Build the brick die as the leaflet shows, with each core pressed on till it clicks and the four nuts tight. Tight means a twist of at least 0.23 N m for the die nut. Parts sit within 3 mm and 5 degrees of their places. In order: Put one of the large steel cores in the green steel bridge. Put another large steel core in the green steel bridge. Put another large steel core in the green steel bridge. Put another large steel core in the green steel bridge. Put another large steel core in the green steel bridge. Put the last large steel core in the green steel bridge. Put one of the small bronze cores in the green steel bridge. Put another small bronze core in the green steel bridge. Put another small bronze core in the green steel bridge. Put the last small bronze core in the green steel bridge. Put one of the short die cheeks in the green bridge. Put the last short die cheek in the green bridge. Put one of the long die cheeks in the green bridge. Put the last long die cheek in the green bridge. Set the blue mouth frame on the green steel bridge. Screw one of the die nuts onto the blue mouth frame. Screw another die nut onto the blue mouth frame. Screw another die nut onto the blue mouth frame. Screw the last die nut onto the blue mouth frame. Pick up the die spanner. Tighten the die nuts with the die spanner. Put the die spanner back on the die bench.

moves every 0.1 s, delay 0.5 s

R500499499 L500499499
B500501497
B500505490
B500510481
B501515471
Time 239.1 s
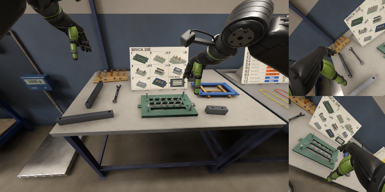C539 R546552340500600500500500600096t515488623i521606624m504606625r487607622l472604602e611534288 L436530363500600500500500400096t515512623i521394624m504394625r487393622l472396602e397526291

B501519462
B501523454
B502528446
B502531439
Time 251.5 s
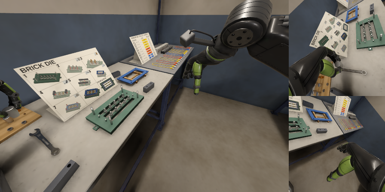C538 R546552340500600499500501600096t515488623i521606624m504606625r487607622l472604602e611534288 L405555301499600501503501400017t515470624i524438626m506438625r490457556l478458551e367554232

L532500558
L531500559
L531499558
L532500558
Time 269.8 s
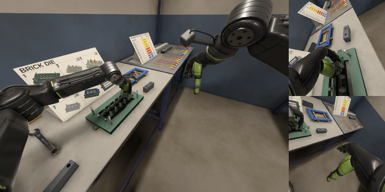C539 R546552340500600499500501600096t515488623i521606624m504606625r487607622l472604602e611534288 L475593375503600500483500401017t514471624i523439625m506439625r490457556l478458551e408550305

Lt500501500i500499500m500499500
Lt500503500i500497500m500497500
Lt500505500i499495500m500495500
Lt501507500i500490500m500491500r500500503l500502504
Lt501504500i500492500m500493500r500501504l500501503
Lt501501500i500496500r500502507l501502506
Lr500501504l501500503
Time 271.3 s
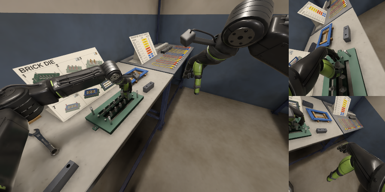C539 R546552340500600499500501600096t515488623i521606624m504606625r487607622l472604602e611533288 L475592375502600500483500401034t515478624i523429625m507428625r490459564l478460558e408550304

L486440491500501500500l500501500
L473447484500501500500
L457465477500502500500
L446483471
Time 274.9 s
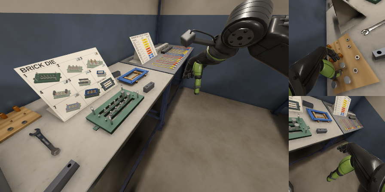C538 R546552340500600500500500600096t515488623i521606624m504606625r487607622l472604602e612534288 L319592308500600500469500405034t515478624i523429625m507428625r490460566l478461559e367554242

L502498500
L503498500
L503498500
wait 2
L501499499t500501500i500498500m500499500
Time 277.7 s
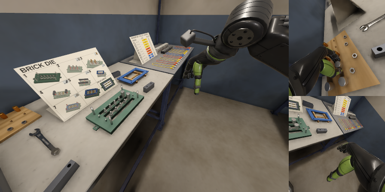C539 R546552340500600500500500600096t515488623i521606624m504606625r487607622l472604602e612534288 L320599308500600500469500405020t515473625i524437626m507437626r490460566l478461559e367554240

L501495500t501482494r500500497
L502488499i498510497l500500498
L502478499r500500497l500500498
L503463500500501500500
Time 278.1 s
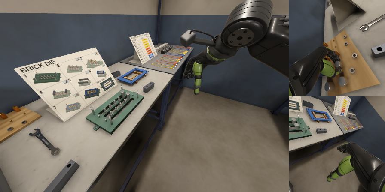C538 R546552340500600500500500600096t515488623i521606624m504606625r487607622l472604602e612534288 L320599308500600500469500405017t515470624i524437625m506437625r490460563l479461557e367554240

L505447501500502499500r500499497l500499498
L516443504
L534450509500501500500
L549464513r500499498l500499499
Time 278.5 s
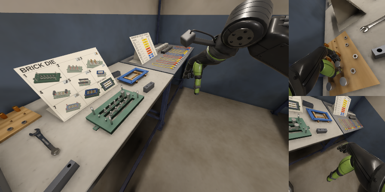C539 R546552340500600500500500600096t515488623i521606624m504606625r487607622l472604602e612534288 L320594308500600500469500405017t515470624i524438625m506438625r490460560l479461554e367554240

L558482516500501500500
L564494518500502499500
L567498519500502499500r500498499l500499499
L566499519
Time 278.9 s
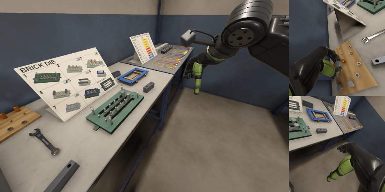C539 R546552340500600499500501600096t515488623i521606624m504606625r487607622l472604602e612534288 L328572310500600501467501406017t515470624i524438625m506438625r490459558l479460552e367552242

L566499520500501499500
L565498520501502499500
L565499521
L565499522500501499500
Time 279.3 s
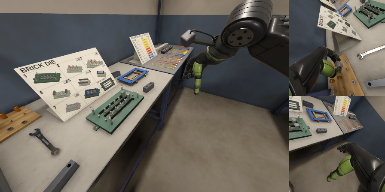C538 R546552340500600499500501600096t515488623i521606624m504606625r487607622l472604602e612534288 L354568318500600500465500406017t515470624i524438625m506438625r490458556l478459551e367553235

Re500500500 L564498525500502499500e504495532
L562498527e506493537
L562497529501501500500e510491543
L561500530500501500500e514490546
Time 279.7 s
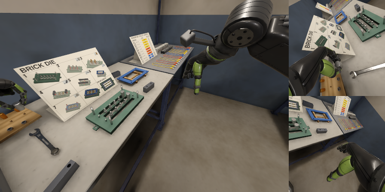C539 R546552340500600500500500600096t515488623i521606624m504606625r487607622l472604602e612534288 L382568327500600500464500407017t515470624i524438625m506438625r490457556l478458551e367553239

L561498531500502500500e519491550
L560498530e524492551
L560499529501501500500e526492546
L560502530501501500500e531493546
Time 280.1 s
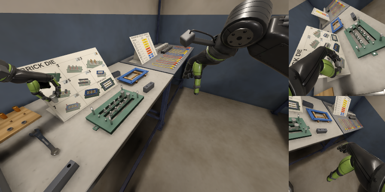C539 R546552340500600500500500600096t515488623i521606624m504606625r487607622l472604602e611534288 L409568339500600500462500408017t515470624i524438625m506438625r490457556l478458551e370550255

L557509529501501500500e533496542
L547522523501502500500
L529535514
L513537506
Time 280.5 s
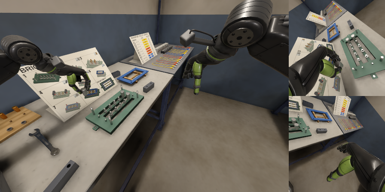C539 R546552340500600499500501600096t515488623i521606624m504606625r487607622l472604602e611534288 L436568353500600500460500408017t515470624i524438625m506437625r490457556l478458551e379546277

L503530501
L499517499
L499506499
hold
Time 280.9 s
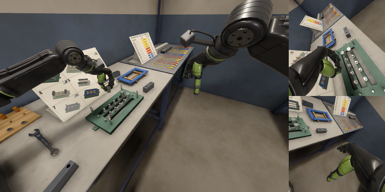C539 R546553340500600499500501600096t515488623i521606624m504606625r487607622l472604602e611534287 L455577363500600500458500409017t515470624i524438625m506437625r490457556l478458551e390547291

hold
hold
hold
L499499498
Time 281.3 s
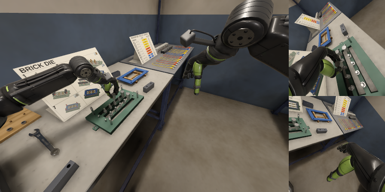C539 R546552340500600500500500600096t515488623i521606624m504606625r487607622l472604602e611534288 L457586364500600500458500409017t515470624i524438625m506437625r490457556l478458551e390551291

L498499498
hold
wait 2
L500502498500500499500
L500505498
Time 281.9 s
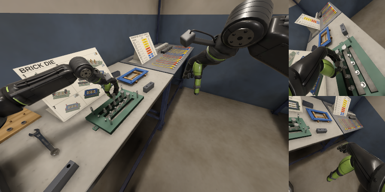C539 R546552340500600499500501600096t515488623i521606624m504606625r487607622l472604602e611534288 L456587364500600500458500409017t515470624i524438625m506437625r490457556l478458551e390552291

L500506498501500499500
L500506499
L500508499
L500510499
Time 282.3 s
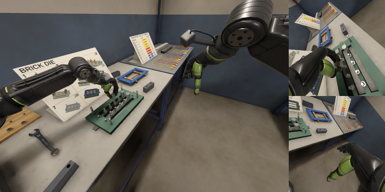C539 R546552340500600499500501600096t515488623i521606624m504606625r487607622l472604602e611534288 L456587364501600500458500409017t515470624i524438625m506437625r490457556l478458551e390552291

L500510499
L500509499
L500508499
L500510499e499500500
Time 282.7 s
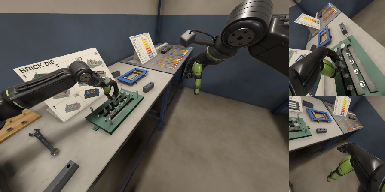C539 R546552340500600500500500600096t515488623i521606624m504606625r487607622l472604602e611534288 L456591363501600501458501409017t515470624i524438625m506437625r490457556l478458551e389554290

L500511499
L499510499t503481494
L499506498
L499501498
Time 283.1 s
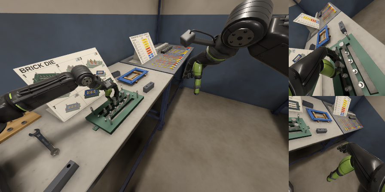C538 R546552340500600500500500600096t515488623i521606624m504606625r487607622l472604602e611534288 L456594364502600502458502409017t515470624i524438625m506438624r490457556l478458551e389555290

L500499498
L500497498
hold
hold
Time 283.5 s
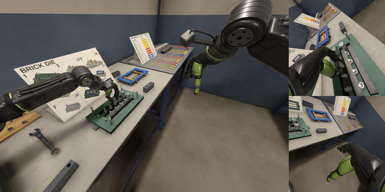C538 R546552340500600500500500600096t515488623i521606624m504606625r487607622l472604602e611534288 L456594364502600502458503409017t515470624i524438625m506438624r490457556l478458551e389554290

Lt502486496i498508497m500507497
Lt501495499i499503499m500503499
Lt500501500i500499500m500499500
Lt500503500i500497500m500497500
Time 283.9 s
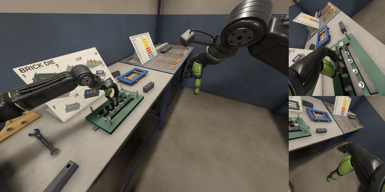C539 R546552340500600499500501600096t515488623i521606624m504606625r487607622l472604602e611534288 L456593363501600501458501409017t515470624i524438625m506437625r490457556l478458551e389554290

L500498499t500505500i500495500m500495500
Lt500507500i500492500m500493500r500502504l501502504
Lt500505500i500494500l500501503
Li500497500m500497500r500502507l501502506
Lr500500504l500501503
Lr500500502l500500503
L500498499r500500502l500500502
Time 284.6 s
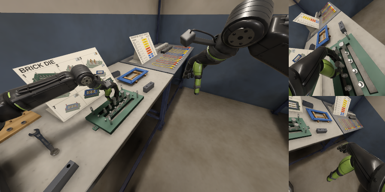C539 R546552340500600500500500600096t515488623i521606624m504606625r487607622l472604602e611534288 L456593363501600501458501409026t515474624i524433625m507433625r490457556l478458551e389554290

L500495499r500501503
L500490499r500500502
L500483499r500500502l501500501
L497475497
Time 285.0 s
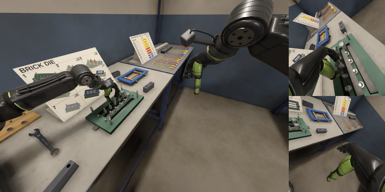C539 R546552340500600500500500600096t515488623i521606624m504606625r487607622l472604602e611534288 L456593364501600501458501409034t515478624i524428625m507428625r490459563l478461556e389554290

L483469488500499500500l500500501
L466470478
L453479471500498500500
L447492468500498500500
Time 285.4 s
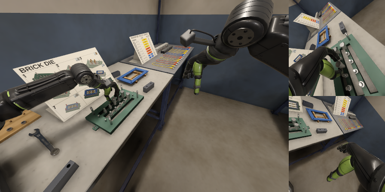C539 R546552340500600499500501600096t515488623i521606624m504606625r487607622l472604602e611534288 L456590363501600501458501409034t515478624i524428625m507428625r490460565l478461558e389552290

L444498466499498500500
L444499466499498500500
L445499466499498500500
L445500465499498501500
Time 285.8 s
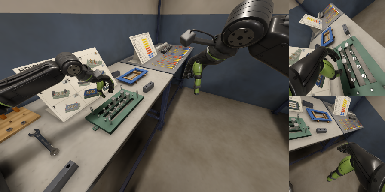C539 R546552340500600499500501600096t515488623i521606624m504606625r487607622l472604602e611534288 L446578357501600501459502409034t515478624i524428625m507428625r490460566l478461559e381550280

L445500466499497501500
L445499467
L444499468500498500500
L443499469500497500500
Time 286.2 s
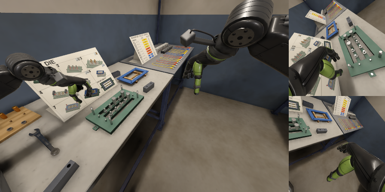C539 R546552340500600500500500600096t515488623i521606624m504606625r487607622l472604602e611534288 L422578343501600501463502407034t515478624i524428625m507428625r490460566l478461559e370552257

Re500500500 L442499472e501505468
L442499474499498501500
L442499476499498501500
L441499477499497501500
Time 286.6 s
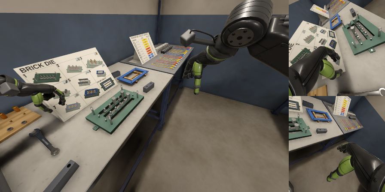C539 R546552340500600500500500600096t515488623i521606624m504606625r487607622l472604602e611534288 L397578328501600501466501406034t515478624i524428625m507428625r490460566l478461559e367553235

L441499478
L441499477500498500500
L442499478500497500500
L441499478499497501500
